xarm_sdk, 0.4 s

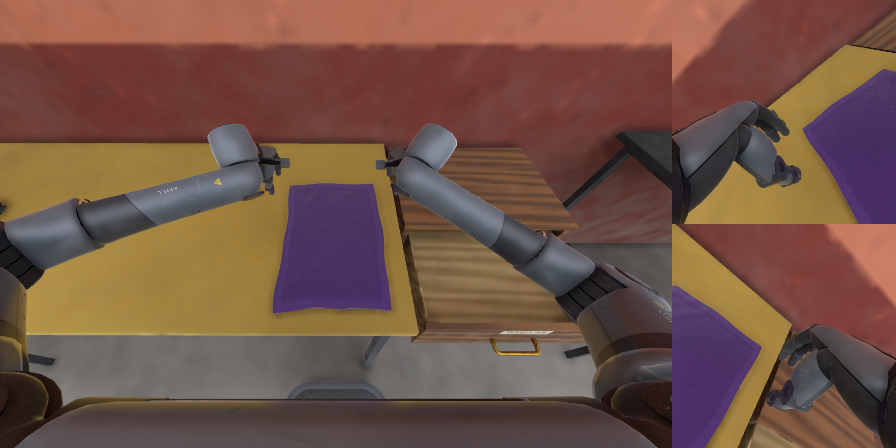R 633 -162 351, 6 -2 -100, 100 1 6, 51, tips 17 13 124, 27 80 125, 6 81 125, -16 81 121. L 632 172 355, 6 0 -100, -100 0 -6, 51, tips 17 -13 124, 27 -81 125, 6 -81 125, -16 -80 121. Base. Head 0 53. Camera 125 0 822, 61 0 -80, 0 -100 0
right.set_servo_cartesian([633.3, -162.3, 351.0, 176.5, 1.2, 90.7])
right.set_gripper_position(453)
right.move_thumb(16.5, 12.7, 123.6)
right.move_index(26.6, 80.1, 124.7)
right.move_middle(5.6, 80.6, 124.8)
right.move_ring(-15.6, 81.1, 121.0)
left.set_servo_cartesian([631.8, 172.0, 355.3, -176.4, -0.1, -89.9])
left.set_gripper_position(454)
left.move_thumb(16.7, -12.7, 123.8)
left.move_index(26.6, -80.5, 125.2)
left.move_middle(5.6, -80.6, 124.6)
left.move_ring(-15.6, -80.5, 120.9)
base.move(0.0, 0.0, 0.0)
head.move(0.0, 52.7)

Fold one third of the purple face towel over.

right.set_servo_cartesian([670.6, -139.7, 326.6, 177.0, 1.2, 90.7])
right.set_gripper_position(446)
right.move_thumb(16.7, 13.2, 123.6)
right.move_index(26.5, 80.3, 124.7)
right.move_middle(5.6, 80.7, 124.8)
right.move_ring(-15.5, 80.5, 121.0)
left.set_servo_cartesian([668.0, 155.5, 330.2, -177.1, 0.0, -89.9])
left.set_gripper_position(448)
left.move_thumb(16.9, -13.2, 123.8)
left.move_index(26.5, -79.9, 125.2)
left.move_middle(5.6, -80.8, 124.7)
left.move_ring(-15.5, -80.7, 121.0)
